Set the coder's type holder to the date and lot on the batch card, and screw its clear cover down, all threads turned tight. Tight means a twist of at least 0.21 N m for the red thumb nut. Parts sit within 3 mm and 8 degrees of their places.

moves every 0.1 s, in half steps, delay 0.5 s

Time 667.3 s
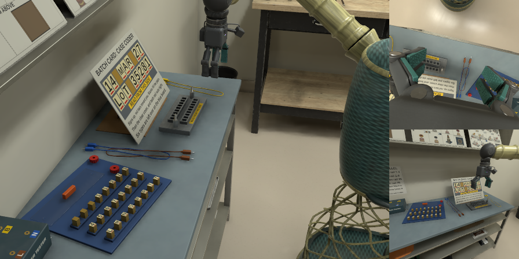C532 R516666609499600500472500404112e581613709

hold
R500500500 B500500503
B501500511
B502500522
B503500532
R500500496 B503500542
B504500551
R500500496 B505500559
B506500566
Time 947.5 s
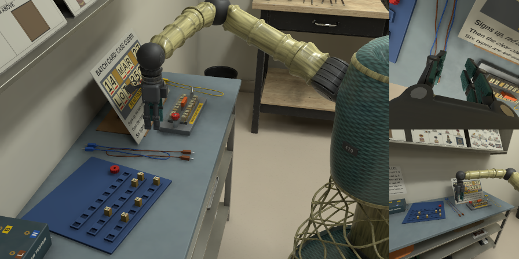C532 R465711600501600500505500600045e519649705

R478502466498464500500
R478502468500464502500
R478504466500464502500
R478502466498464500500
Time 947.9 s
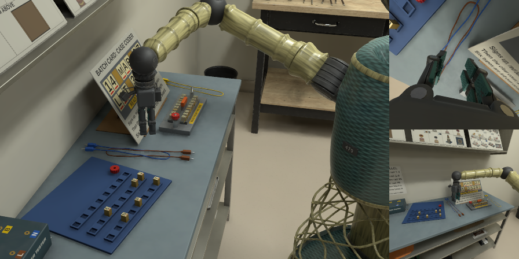C532 R460711593501600500476500597045e515647697

R478502466498464500500
R478504466500462502500
R476504466500464502500
R478504466500464500500
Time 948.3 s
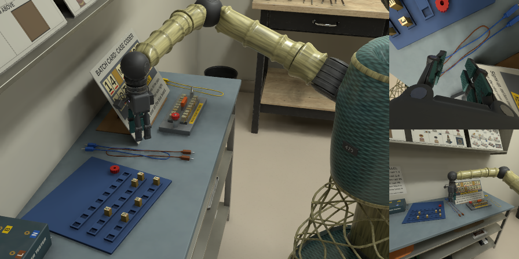C532 R455712586500600500450500587045e511646689

R478504468500464500500
R474508462500466500500
R468514452498468500500
R466522452498478502500
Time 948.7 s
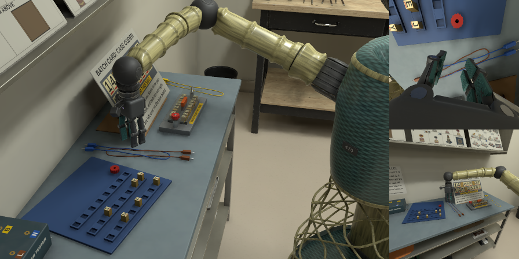C532 R449713578500600500428500569045e507646681

R470530458
R482528470
R492522486
R500514496
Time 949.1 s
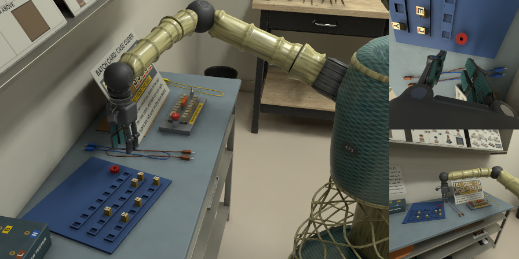C532 R443715570501600500412501547045e503646671

hold
R500500500500500500500
R500498500
hold
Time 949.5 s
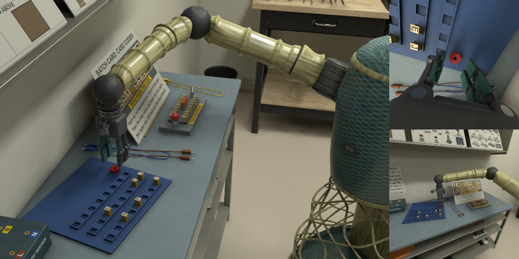C532 R438721563500600500409500541045e500648663

hold
R500508500
R500518500500502502500
R500524500
